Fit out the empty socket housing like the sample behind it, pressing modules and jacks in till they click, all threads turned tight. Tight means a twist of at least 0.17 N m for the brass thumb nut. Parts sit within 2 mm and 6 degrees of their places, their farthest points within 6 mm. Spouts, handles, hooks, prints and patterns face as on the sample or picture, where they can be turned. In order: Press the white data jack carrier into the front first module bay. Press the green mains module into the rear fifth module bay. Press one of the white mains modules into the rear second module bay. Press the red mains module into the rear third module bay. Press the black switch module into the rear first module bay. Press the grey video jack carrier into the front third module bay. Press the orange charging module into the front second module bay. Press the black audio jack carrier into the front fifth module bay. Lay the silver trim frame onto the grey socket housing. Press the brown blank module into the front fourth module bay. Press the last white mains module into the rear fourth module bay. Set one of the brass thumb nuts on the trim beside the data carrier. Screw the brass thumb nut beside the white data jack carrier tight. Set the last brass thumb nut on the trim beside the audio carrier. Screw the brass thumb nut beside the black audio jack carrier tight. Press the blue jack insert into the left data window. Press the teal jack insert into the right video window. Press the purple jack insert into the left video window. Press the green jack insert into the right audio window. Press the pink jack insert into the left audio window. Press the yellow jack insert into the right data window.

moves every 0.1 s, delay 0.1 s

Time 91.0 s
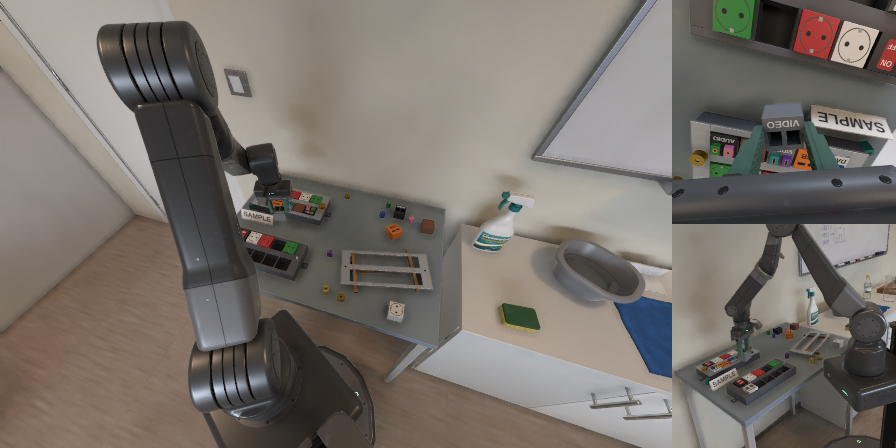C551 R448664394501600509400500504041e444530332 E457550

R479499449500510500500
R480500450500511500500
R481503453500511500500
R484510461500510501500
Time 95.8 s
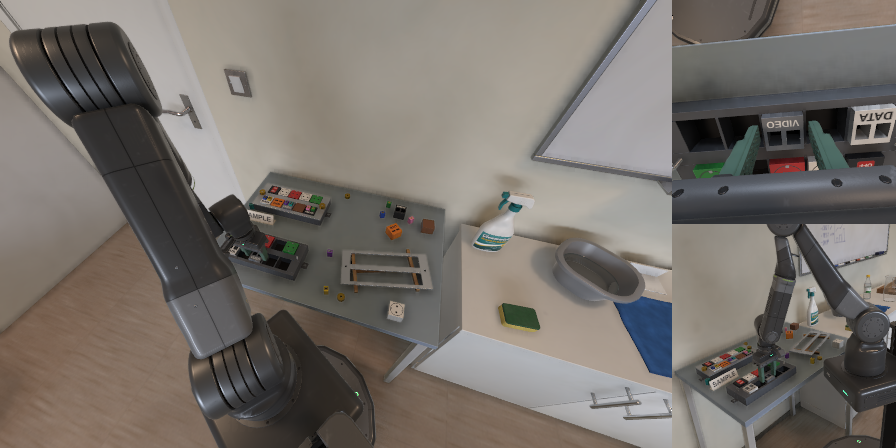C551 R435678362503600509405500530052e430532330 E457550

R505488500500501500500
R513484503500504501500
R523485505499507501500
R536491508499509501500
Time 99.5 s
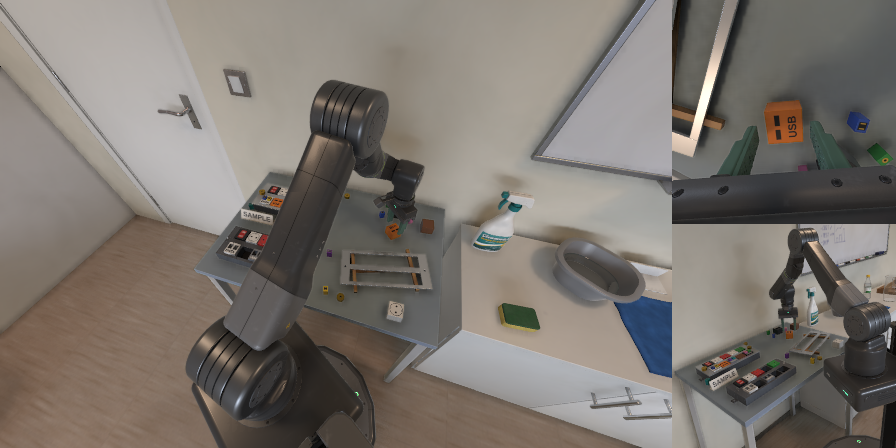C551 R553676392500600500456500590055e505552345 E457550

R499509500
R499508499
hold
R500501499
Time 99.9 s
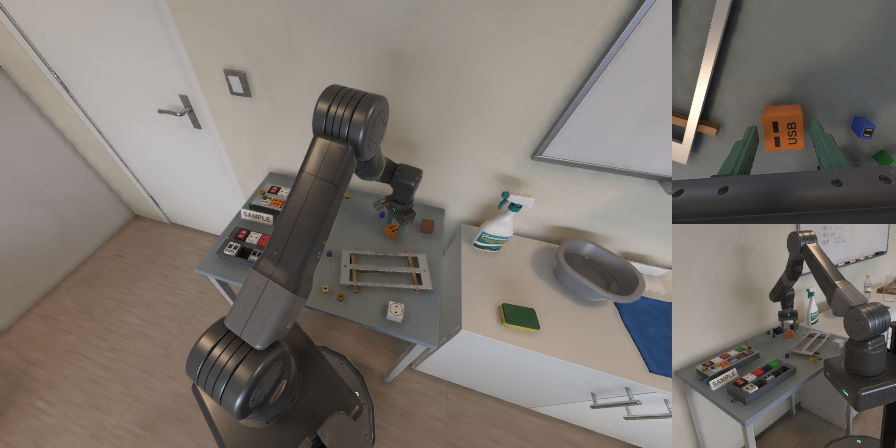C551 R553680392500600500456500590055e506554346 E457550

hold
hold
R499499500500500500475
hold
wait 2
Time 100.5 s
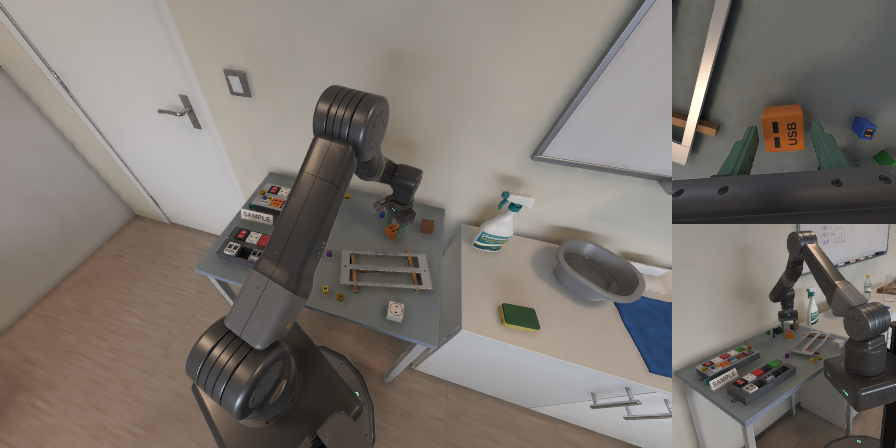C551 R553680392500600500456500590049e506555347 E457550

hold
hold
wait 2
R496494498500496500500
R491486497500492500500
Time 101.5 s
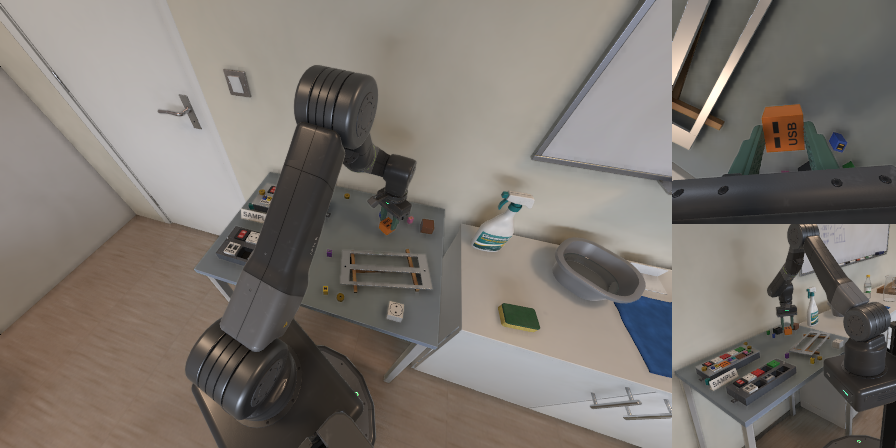C551 R542668390501600500435500576041e497544341 E457550

R462489492500481501500
R462496492500482500500
R462500492499482500500
R463500492499482500500
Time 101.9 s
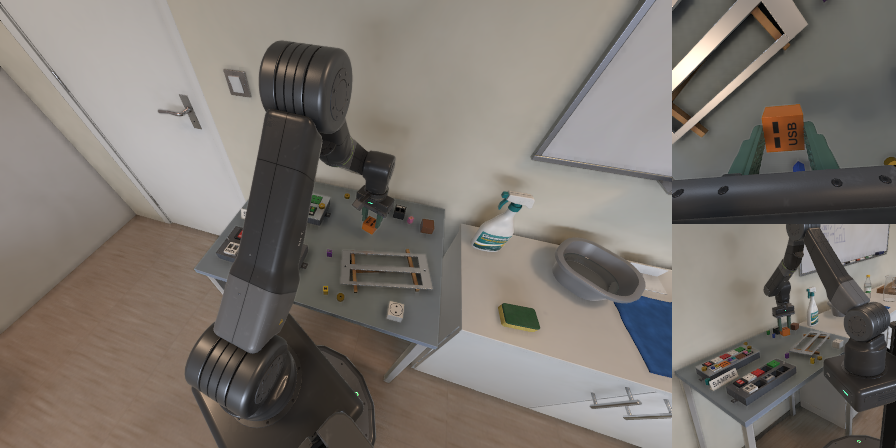C551 R528666387500600500419500558041e490538338 E457550

R463499492500482500500
R462499492500482500500
R462499492500482501500
R463499492500481501500
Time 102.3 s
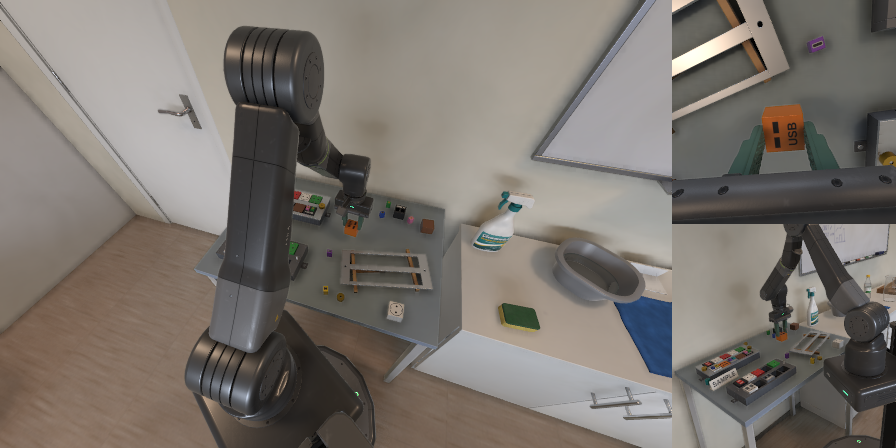C551 R512666384501600500406501534041e481534337 E457550

R463499492500481500500
R463500491500482500500
R463500491500482500500
R463499492500482501500
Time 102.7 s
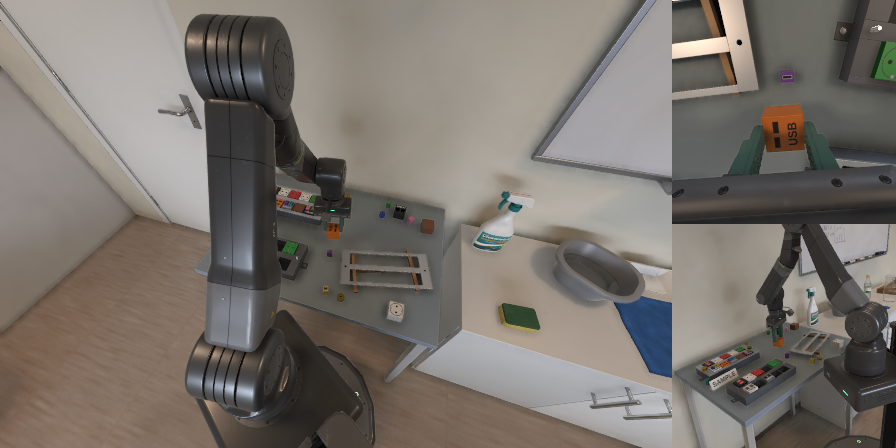C551 R494666380501600500400501502041e470530334 E457550

R462499492500482501500
R462500492500482500500
R463499491500481500500
R463499491500481501500
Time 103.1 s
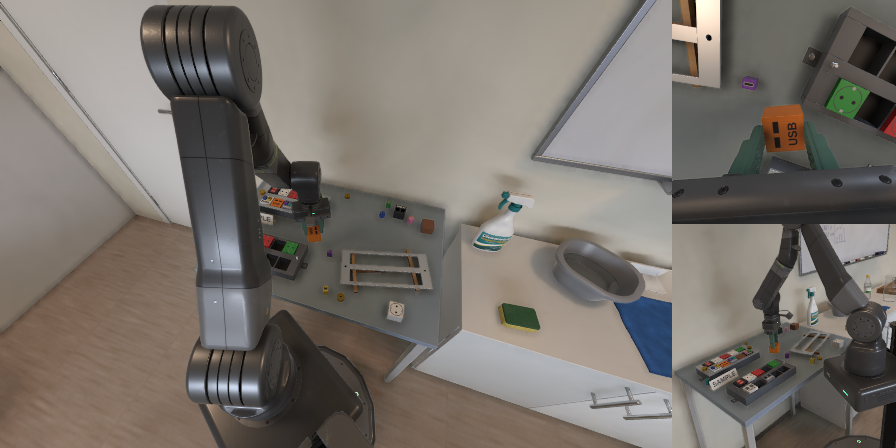C551 R480666377500600500402500478041e463528332 E457550

R463499492500482501500
R463500492500482500500
R463499492500482500500
R463499491500482500500
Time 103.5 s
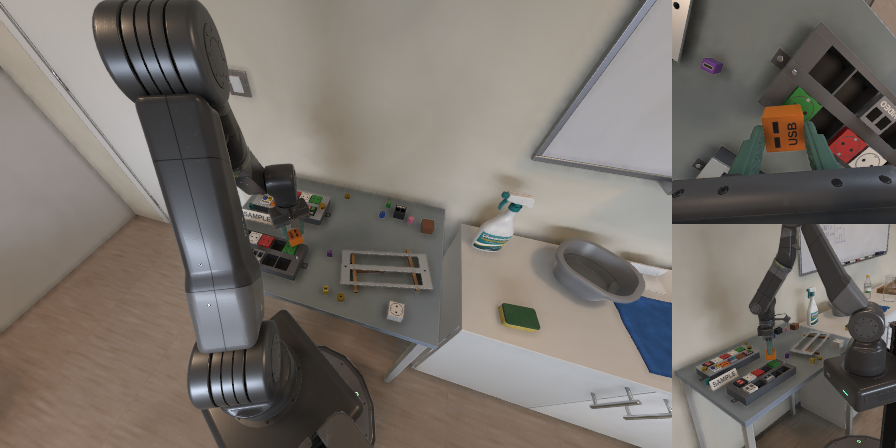C551 R464666374500600500412500452041e454527330 E457550

R463499491500482501500
R462500492500482501500
R463500492500481500500
R463499491500481500500
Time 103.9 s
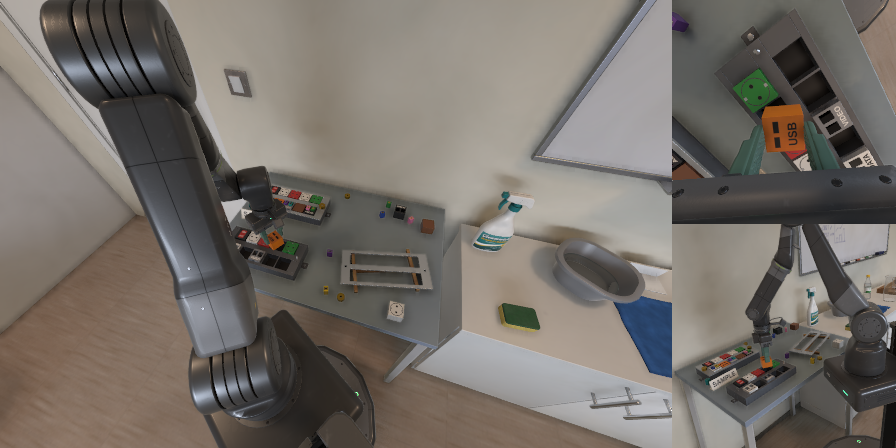C551 R447666370500600500429500430041e445526327 E457550

R463499491500482501500
R464500492500482501500
R467501493500482501500
R472503494500483500500
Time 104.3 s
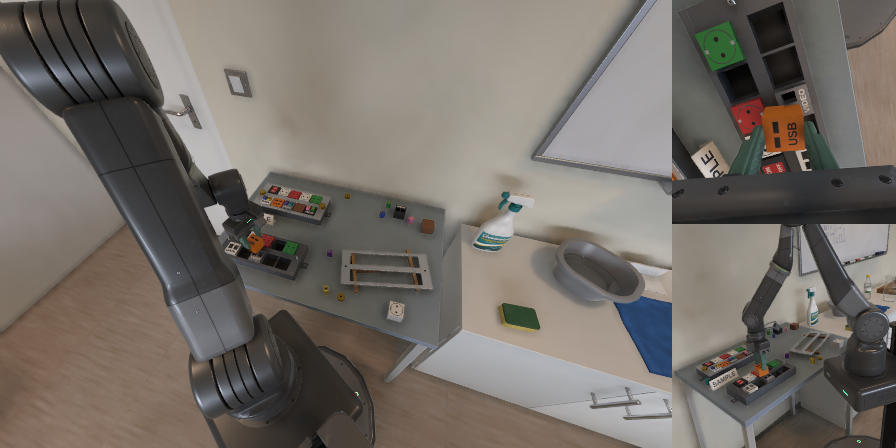C551 R431666367500600500451500413041e436526323 E457550

R480506495500486500500
R488507497500489501500
R495504498
hold
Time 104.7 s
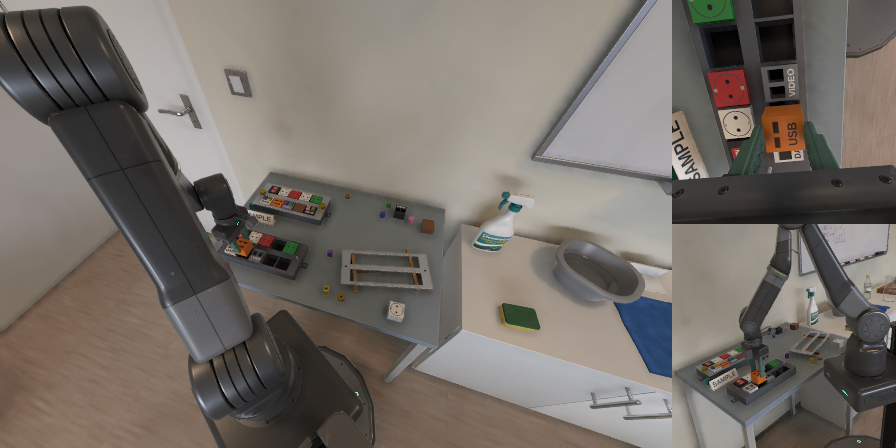C551 R424669366500600500469500405041e431528323 E457550

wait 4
R501499499
hold
hold
R501500499
hold
hold
R500503499
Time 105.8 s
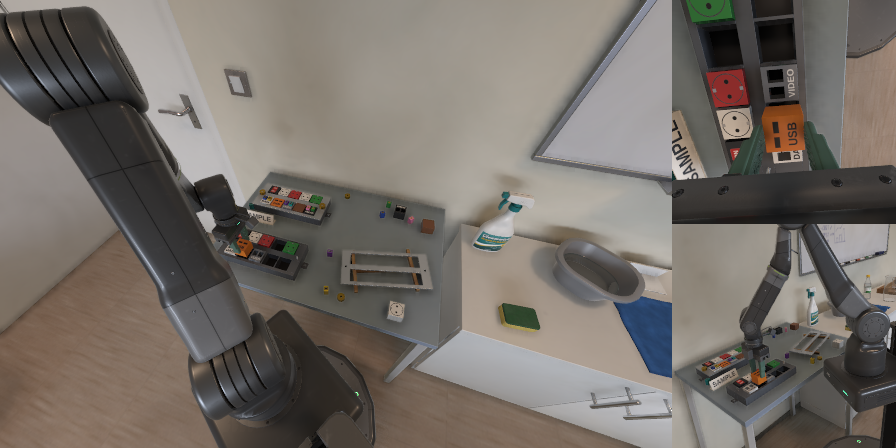C551 R424669365499600500469499405041e430528323 E457550

R501508499500499499500
R501510499
R500509499501500500500
R500505499
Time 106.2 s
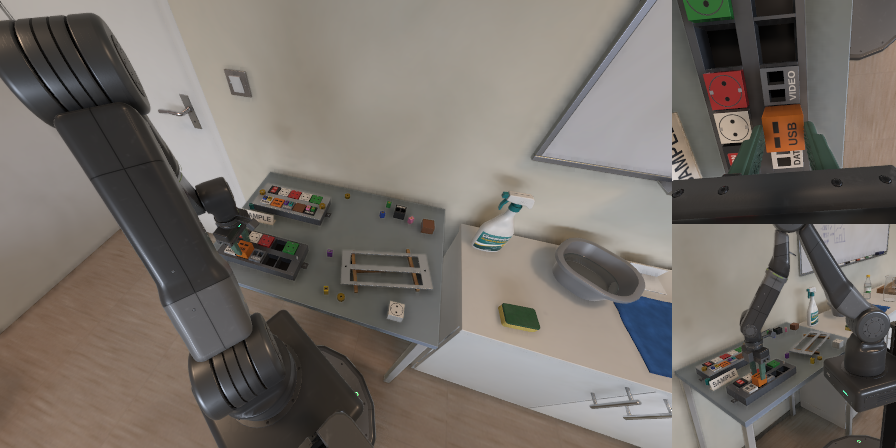C551 R424672365500600499470500405041e429530326 E457550

hold
hold
hold
R501504499
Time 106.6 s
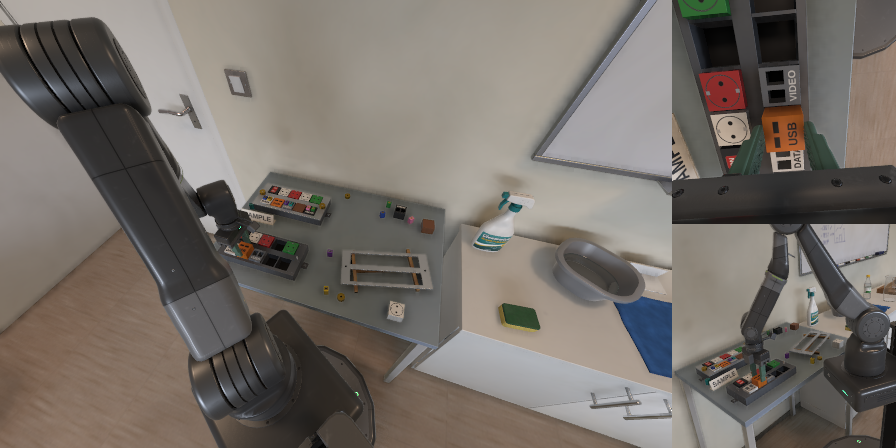C551 R424673366500600500470500405041e428530327 E457550

R501508499
R501510499
R501511499
R501510499
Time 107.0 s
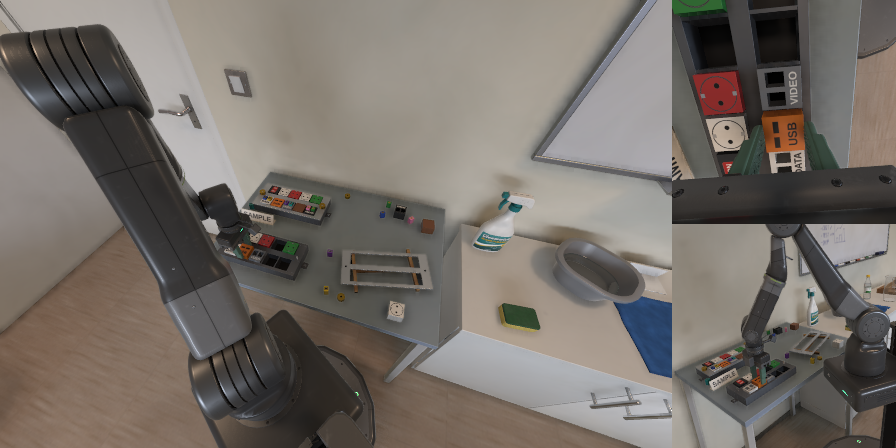C551 R424677366500600500470500405041e426533330 E457550

R501509499
R501509499
R501511499
R501512499
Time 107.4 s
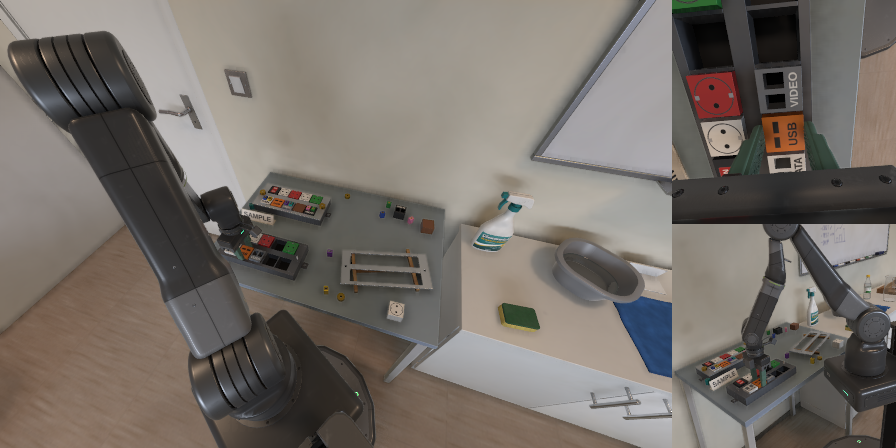C550 R424679366500600500470500405041e426534331 E457550

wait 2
R501505499
R501499499
R501497499
hold
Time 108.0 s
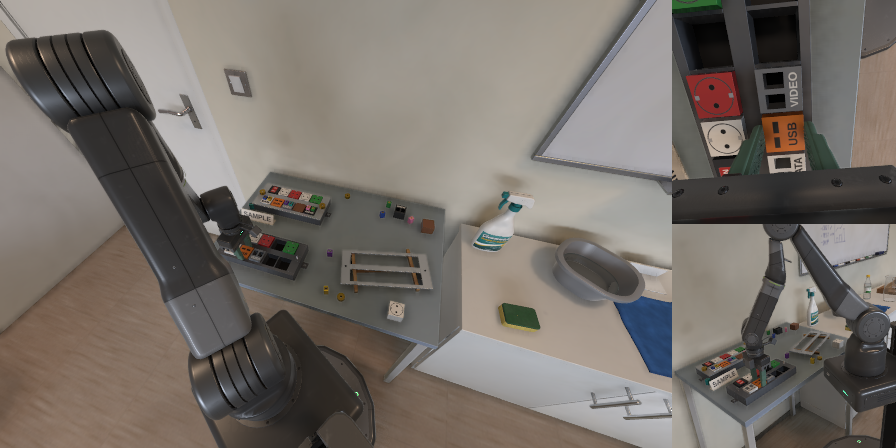C551 R424678365500600500470500405041e426534330 E457550

hold
R501498499500500500511
R501499499
hold
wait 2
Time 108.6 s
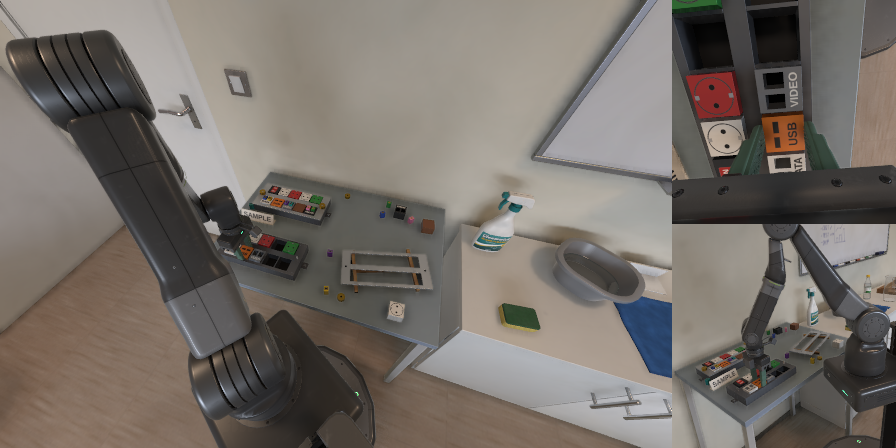C551 R424678366500600500470500405041e426534330 E457550

hold
hold
hold
R501494499
R501489499
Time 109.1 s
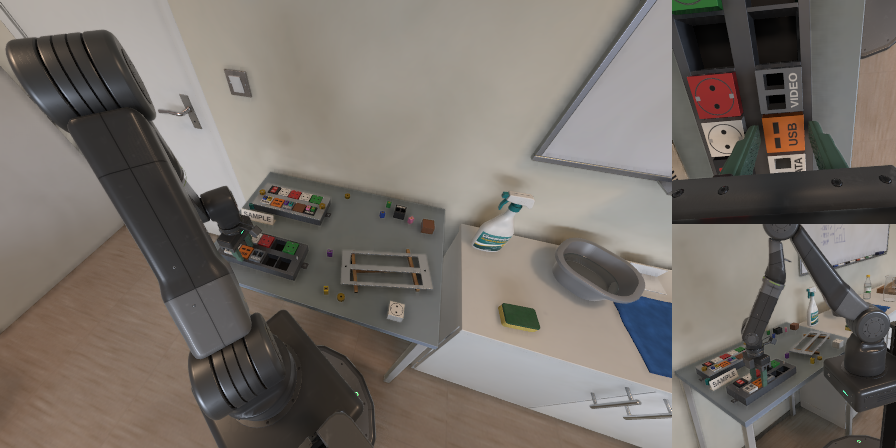C551 R424678365500600500470500405052e426534330 E457550

R506488501
R512491503
R523495507
R533498511500500500504
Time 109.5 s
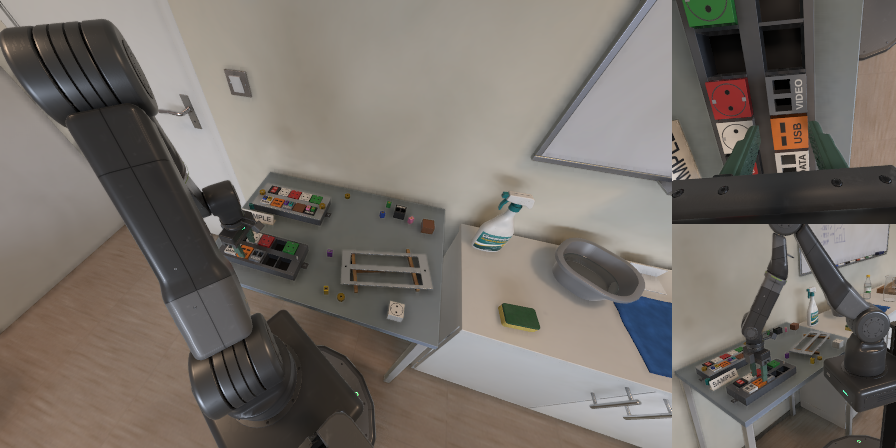C551 R428674367500600500470500405052e429531328 E457550

R542499515
R547499516
R549500517500501499500
R549500517
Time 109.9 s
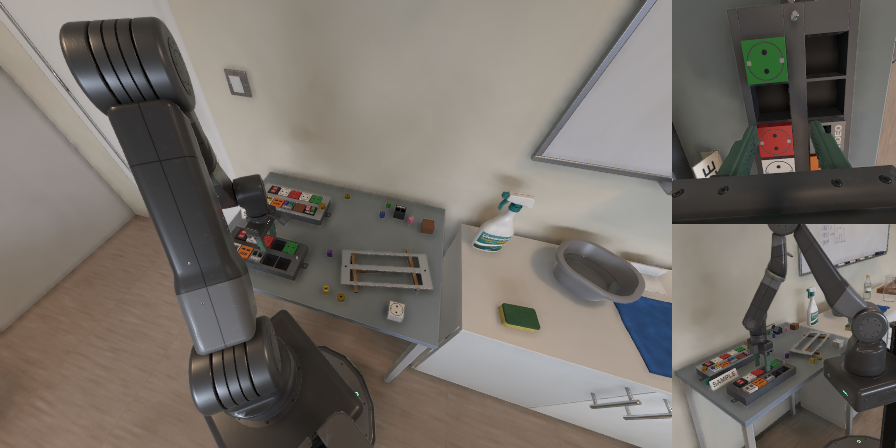C551 R446674373499600500470500405056e440531333 E457550

R549500516
R549499516
R549499517
R549499517
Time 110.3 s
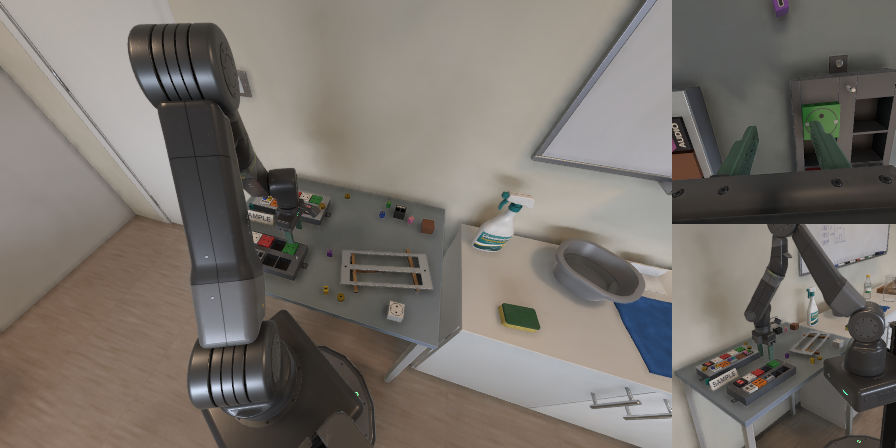C551 R470674382500600500469500405056e457534340 E457550

R549500516
R548499516
R548499516
R548499517500501500500
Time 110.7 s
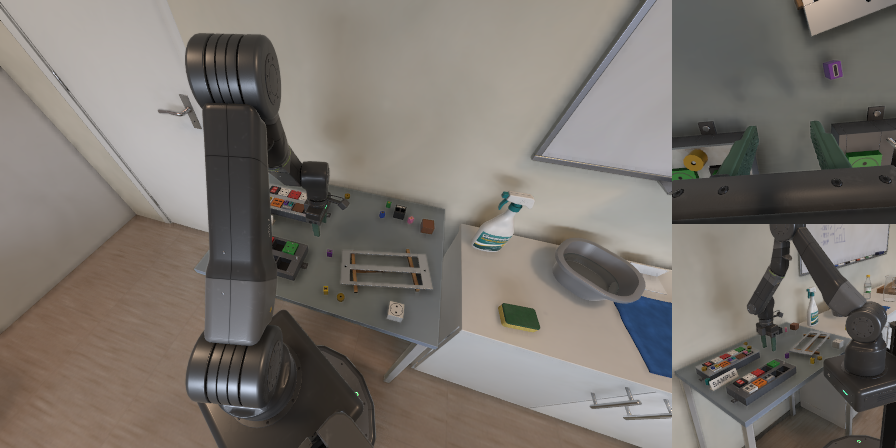C551 R489674389500600500469500405056e466537343 E457550

R549499517
R549500517
R548500516
R548499516
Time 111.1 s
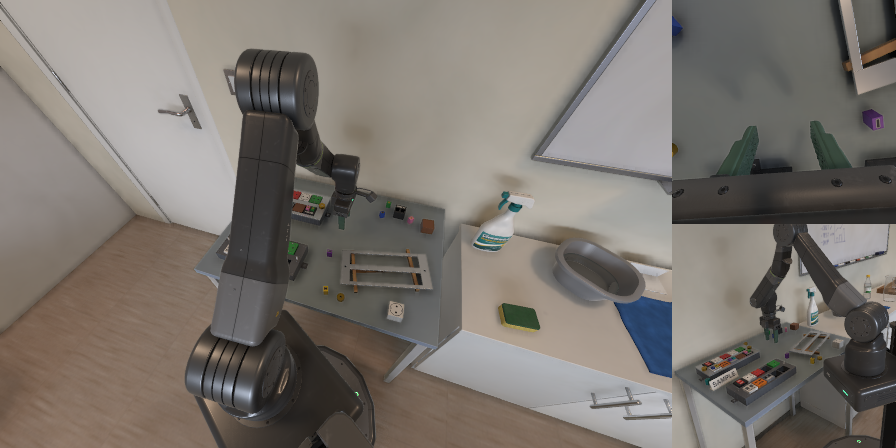C551 R510674397499600499468499405056e479542347 E457550

R548499516
R549499517
R549499517
R548500517501501499500
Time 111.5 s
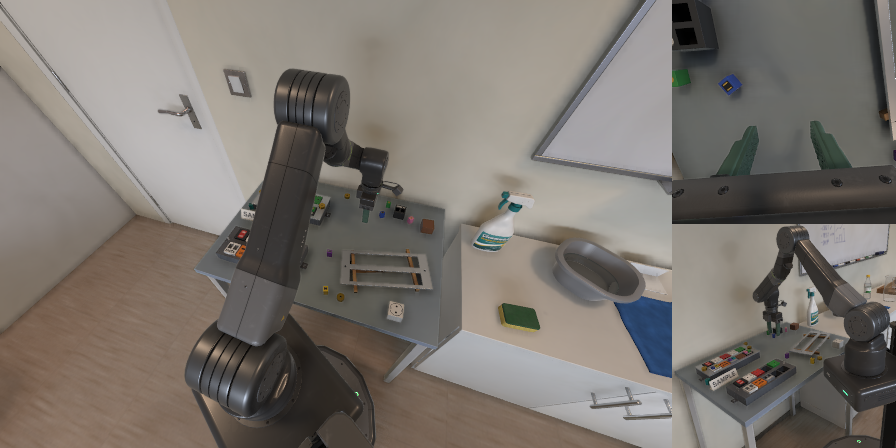C551 R532674404499600499468499405056e491550350 E457550

R548500516
R547499516
R543500515
R537503513
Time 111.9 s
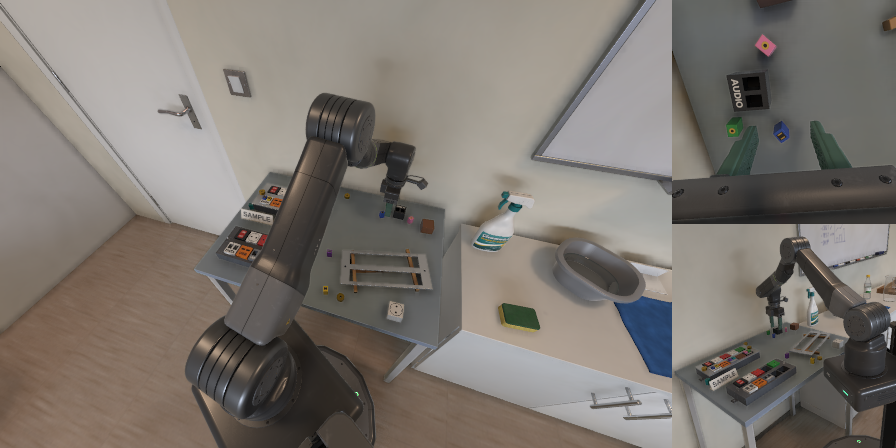C551 R554674412500600500467500405056e504563354 E457550

R526505509
R515506505
R506504502
hold
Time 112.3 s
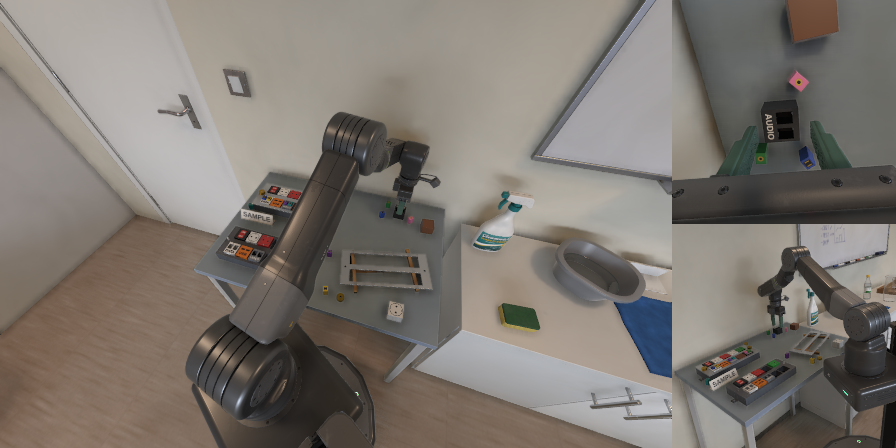C551 R562676415500600500467500405056e509570355 E457550

hold
R499499499
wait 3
R499499499
hold
hold
R499503501
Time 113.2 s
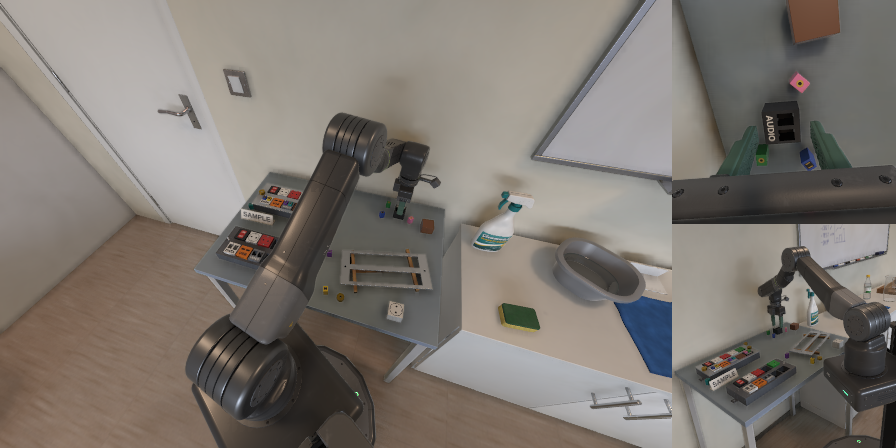C551 R562676415500600500467500405056e509570355 E457550

R499507501500501500500
R499509501
R500508500
R500504499
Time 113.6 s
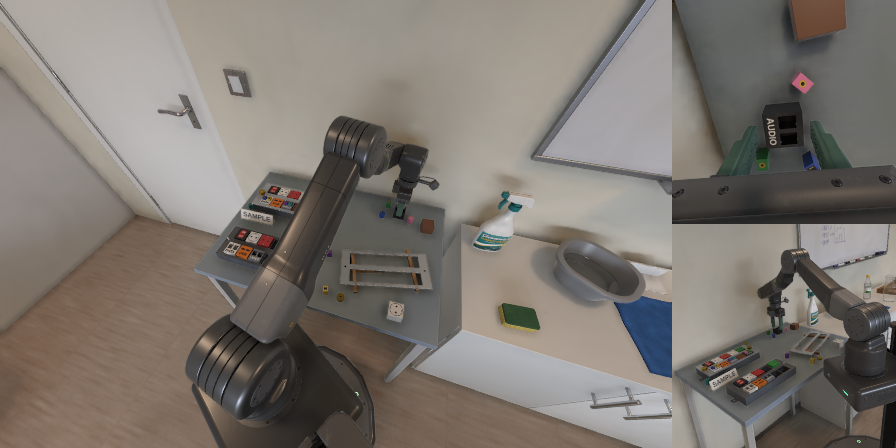C551 R562679416500600500467500406056e509572356 E457550

hold
R499499499
hold
R499499500500500500474
hold
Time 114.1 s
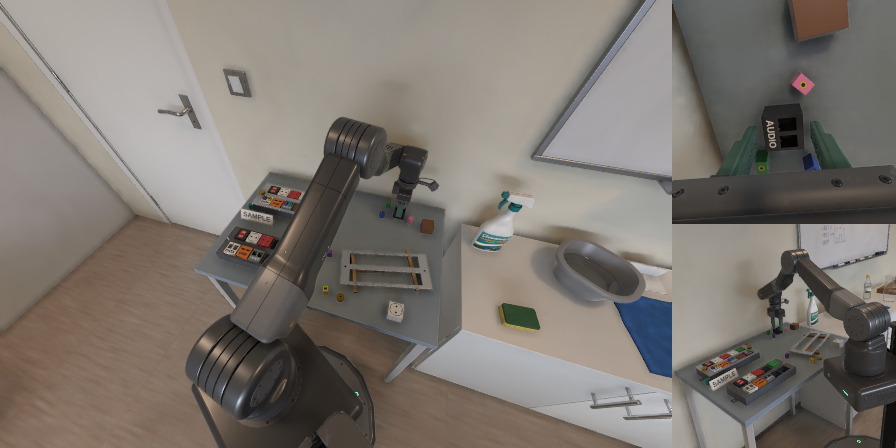C551 R562680416500600500467500406056e509573357 E457550

hold
R500500499
hold
hold
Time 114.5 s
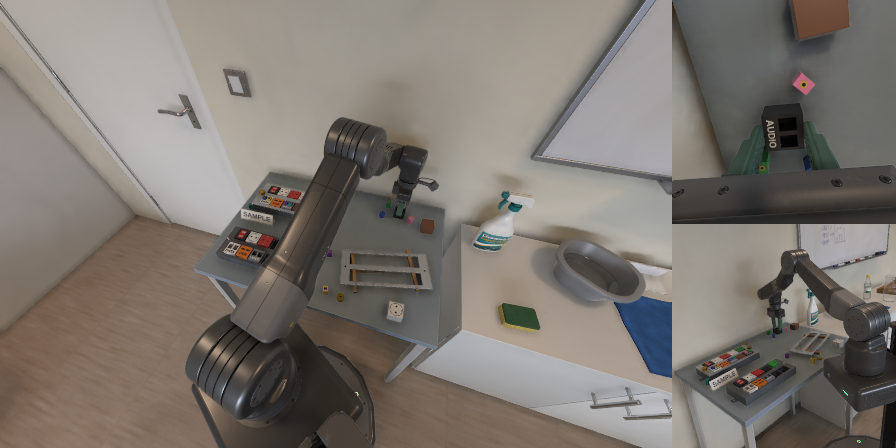C551 R562680416500600500467500406041e509573357 E457550

hold
hold
R497493497500504500500
R494486495500508500500
R488474493500513500500
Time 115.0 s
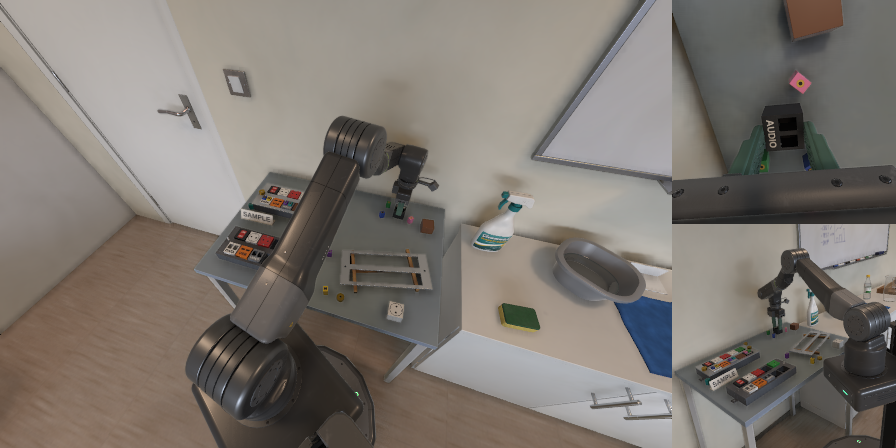C551 R562679415500600500463500407041e509572356 E457550

R483467491500517500500
R480468489500518500500
R478476487500518500500
R476486486500519500500
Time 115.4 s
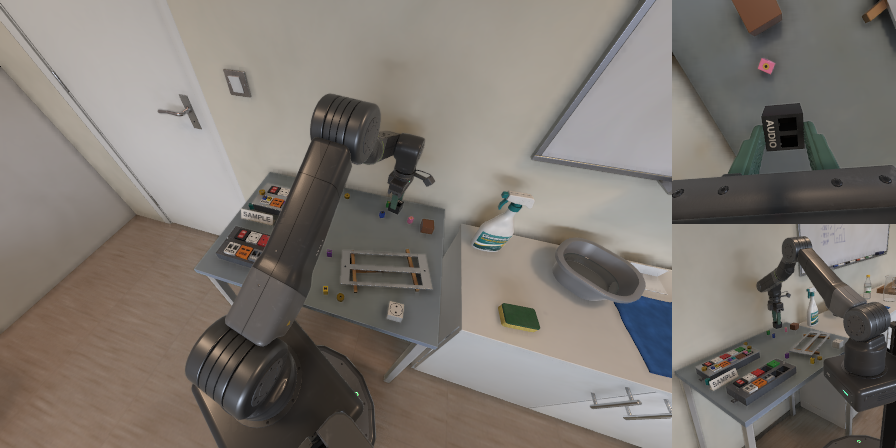C551 R553665411500600500438500421041e502557350 E457550

R476494485500519501500
R476499486500518501500
R476500486500518500500
R476499486500519500500
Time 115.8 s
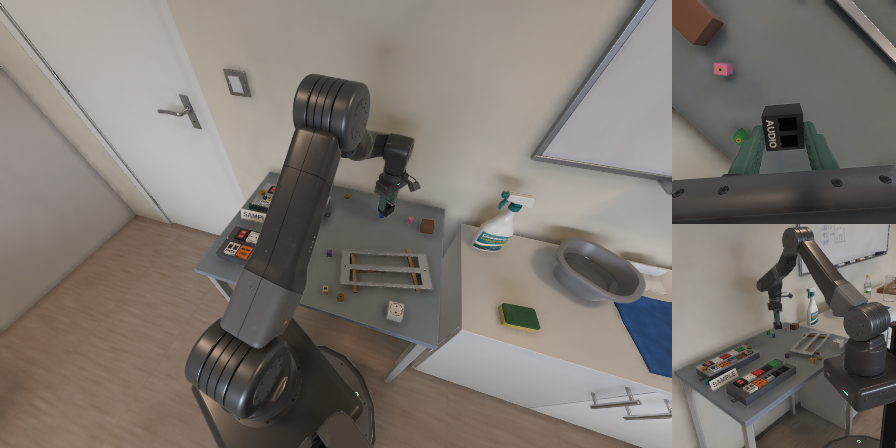C551 R544664406500600500421500439041e498551348 E457550

R477499486500519500500
R477499486499518500500
R476499486499518500500
R476499486500518500500
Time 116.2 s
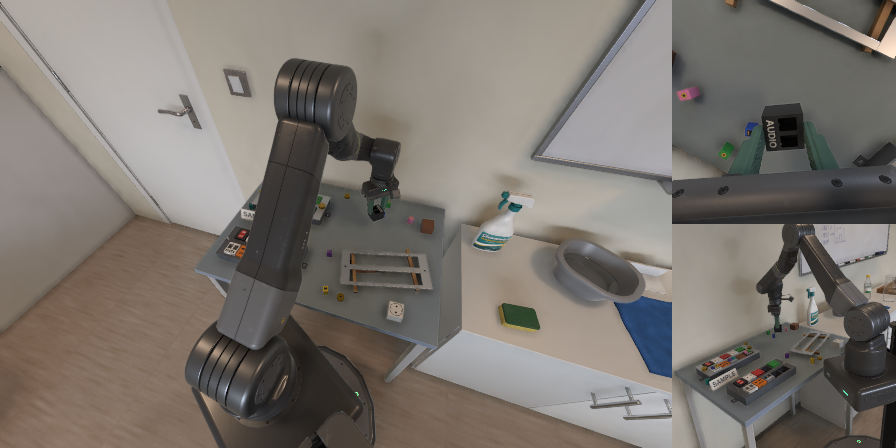C551 R534664400500600500407500464041e493545344 E457550

R477499486500518500500
R477499486500519501500
R477499486500519501500
R476499486500518500500
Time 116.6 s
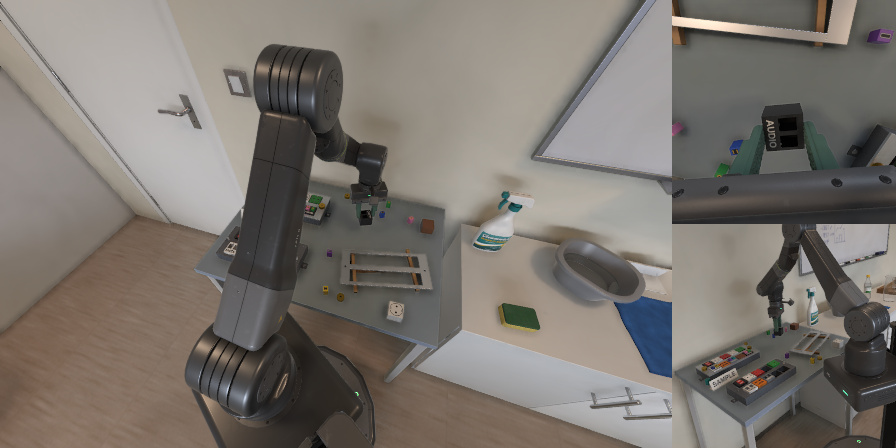C551 R524664394500600500400500491041e487540341 E457550

R477499486500518500500
R476499486500519500500
R477499486500519500500
R476500486500518500500
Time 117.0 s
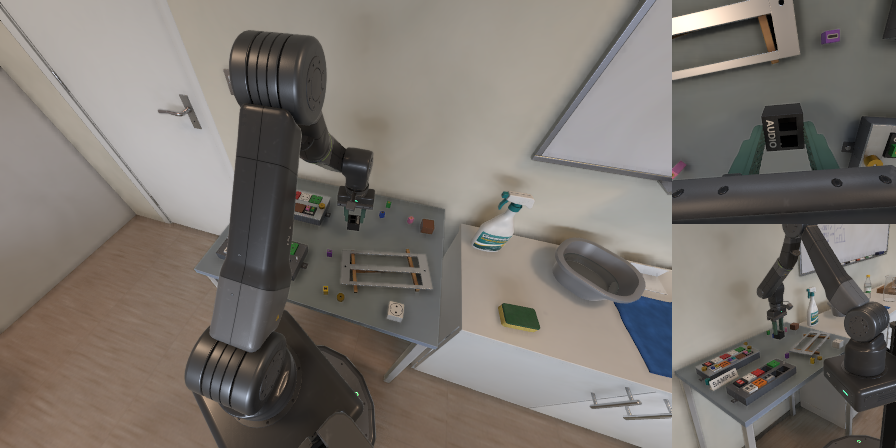C551 R513664388500600500403500523041e481534337 E457550

R477499486500518500500
R477499486500518500500
R477499485500519501500
R476500485500519501500
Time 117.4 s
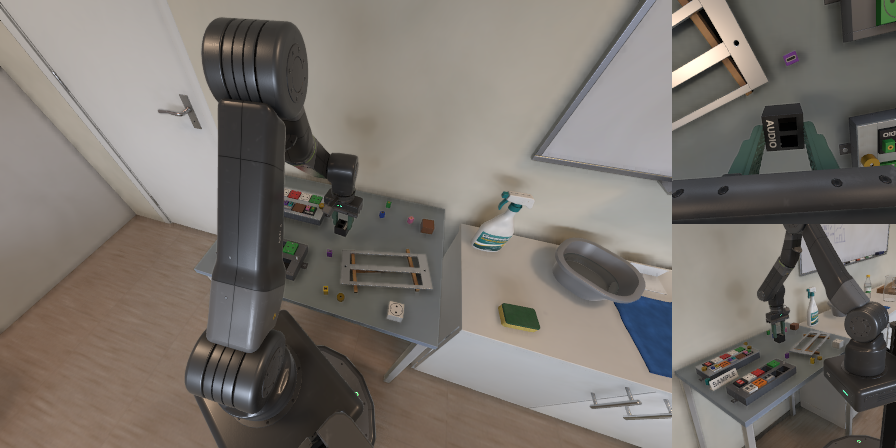C551 R504664382500600500411500545041e476531335 E457550

R476499486500518500500
R476499487500518500500
R477499486500519500500
R477499486500519500500
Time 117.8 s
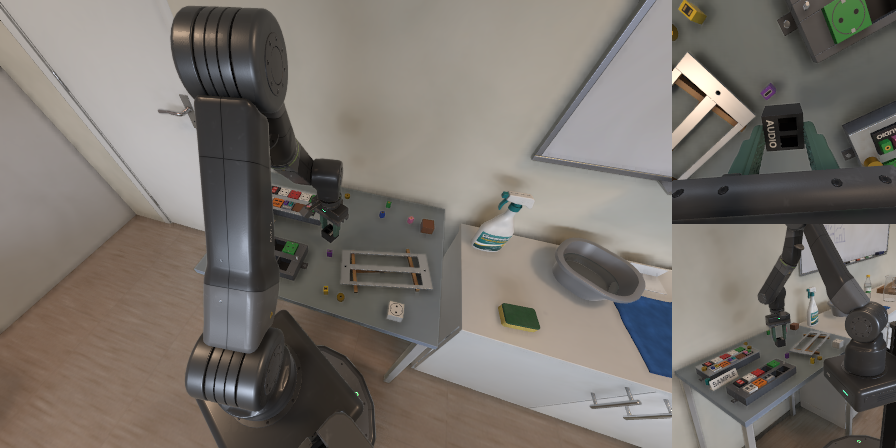C551 R494664377500600500427500569041e471528332 E457550

R476500485500518500500
R477500486500518500500
R477499486500519500500
R477499486500519501500
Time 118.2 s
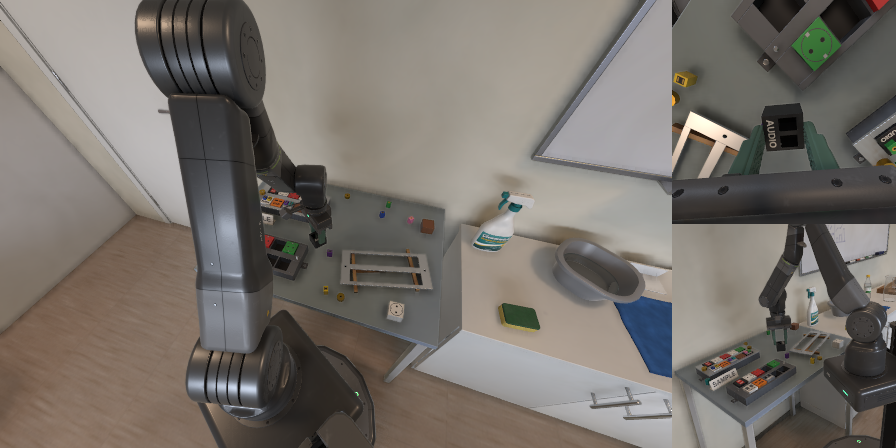C551 R484664371501600500449500586041e465526329 E457550

R476499486500518501500
R477499486500518500500
R477499486500519500500
R477499486500519500500
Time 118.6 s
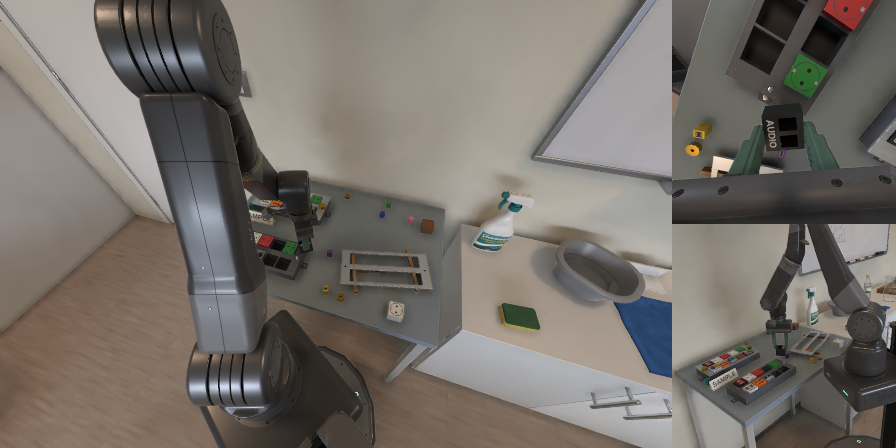C551 R474664365500600500475500597041e460524325 E457550

R476500485500518500500
R476500485500518500500
R477499486500519500500
R480500488500519501500
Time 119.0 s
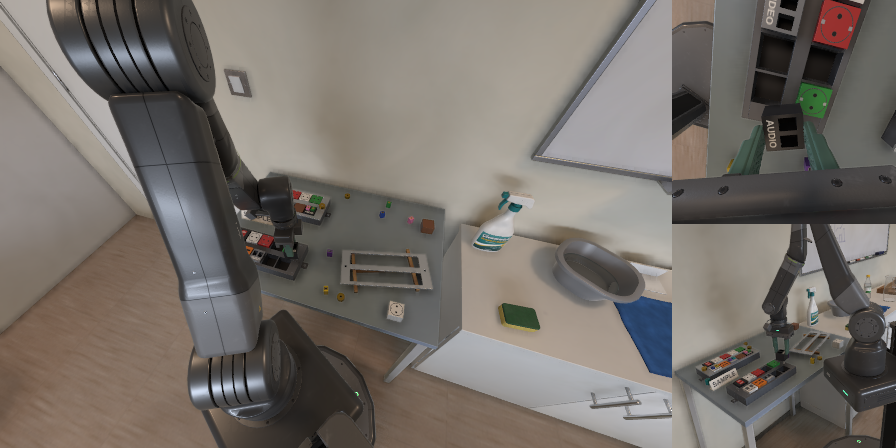C551 R464664359501600500503500600041e454522322 E457550

R482503489500518501500
R487509492500515500500
R492514495500510500500
R497513497500505500500
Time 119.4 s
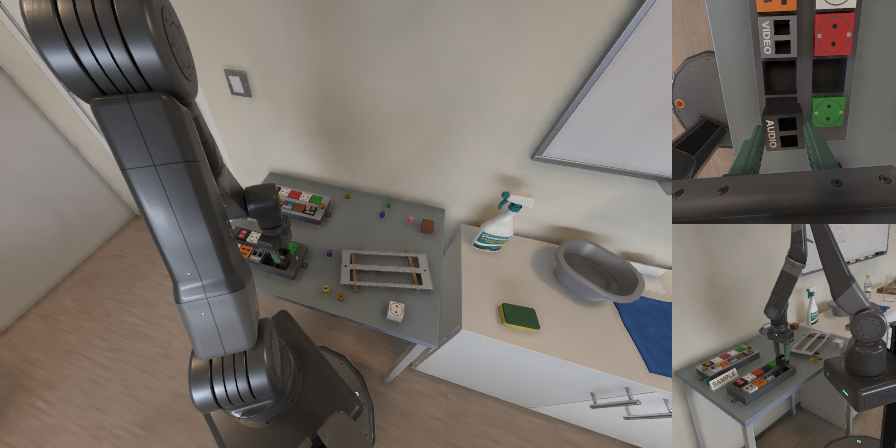C551 R457667355500600500527500596041e449522321 E457550

R499509499
R500504499
R500501499
hold
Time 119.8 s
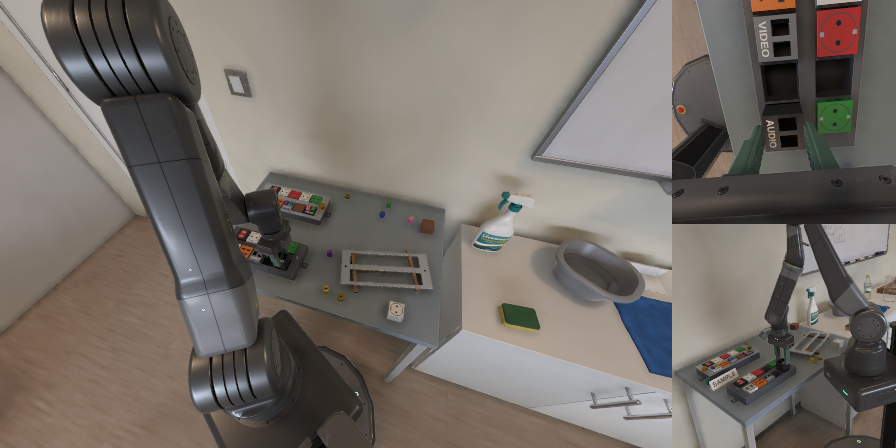C551 R457671355500600500530500595041e447525325 E457550

hold
R500502499
R500505499500501500500
R500506500
R500505500
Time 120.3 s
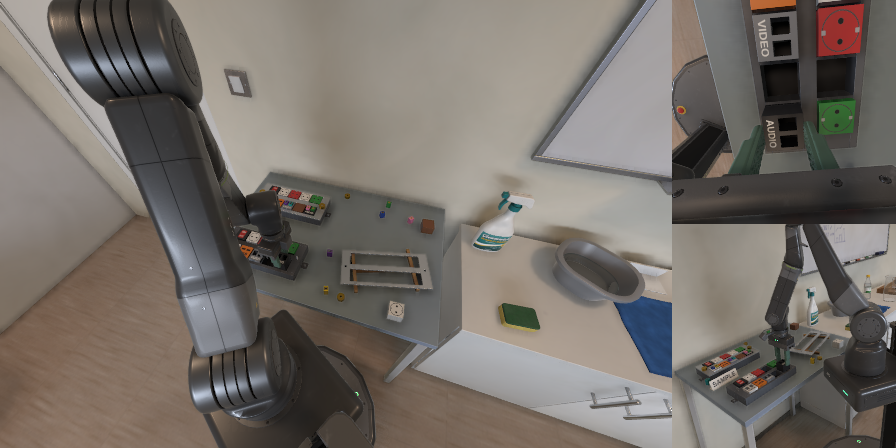C551 R457672355500600500531500595041e447525327 E457550

hold
hold
hold
R500504499
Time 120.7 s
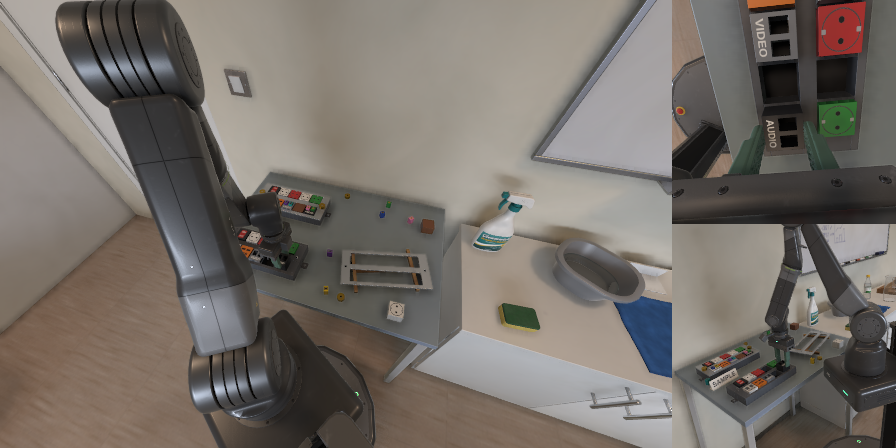C551 R457673355500600500531500595041e447527328 E457550

R500509499
R500511499
R500510499
R500509499
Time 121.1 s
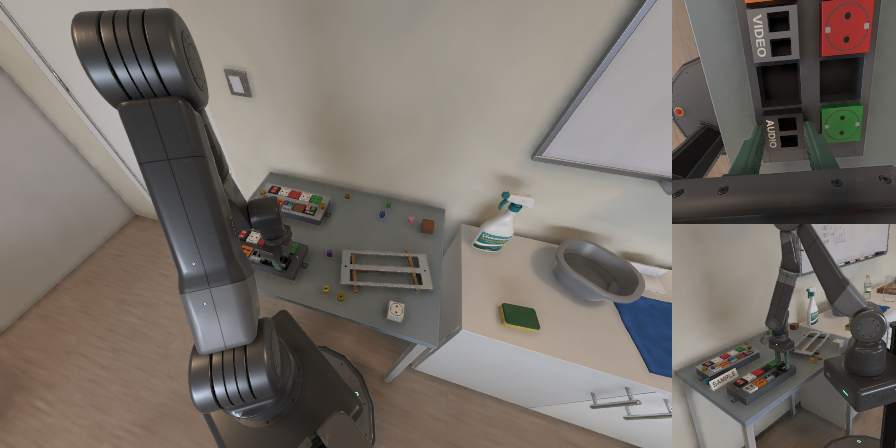C551 R457677355500600500531500595041e446529332 E457550

R500508499
R500509499
R499512499
R499512499500500500500
